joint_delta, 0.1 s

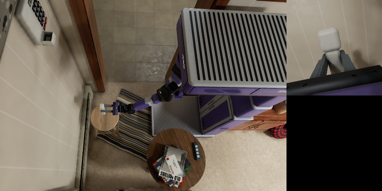R joints -43 6 31 55 -158 -33 158, 903 100 746, 100 0 0, 0 -100 0, 35. Torso joints 505. Camera 697 647 2499, -9 -36 -93, -100 2 9

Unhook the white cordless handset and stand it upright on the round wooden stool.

R476494522516509509491465 T488
